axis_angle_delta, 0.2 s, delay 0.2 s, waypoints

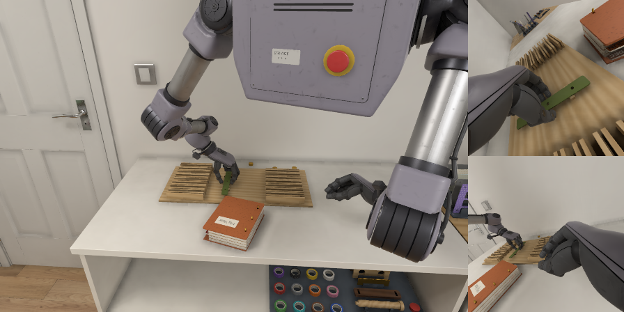R 212 -16 154, -19 83 -53, 92 34 20, 4, tips 15 37 125, 21 57 125, 5 57 125, -12 57 122, -30 58 110. L 306 407 24, 2 -4 -100, -42 91 -5, 27, tips 15 -26 125, 22 -68 125, 5 -67 126, -11 -40 67, -27 -37 60. Base. Camera -604 -160 690, 77 45 -46, 50 -87 -2

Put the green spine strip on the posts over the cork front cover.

right position: -0.1 -0.1 0.0; rotation: -0.14 0.77 -0.62 0.8; gripper: 0.4; thumb: 0.0 0.0 0.0; index: 0.0 0.0 0.0; middle: 0.0 -0.1 0.0; ring: -0.1 0.1 0.0; little: 0.0 0.0 0.0
left position: 0.0 -0.1 -0.1; rotation: 0.85 0.42 0.31 0.5; gripper: 0.6; thumb: 0.0 -0.5 0.0; index: 0.0 0.7 0.0; middle: 0.0 0.6 0.0; ring: 0.0 -0.1 -0.1; little: 0.0 0.0 -0.1
base: 0.1 0.0 0.0
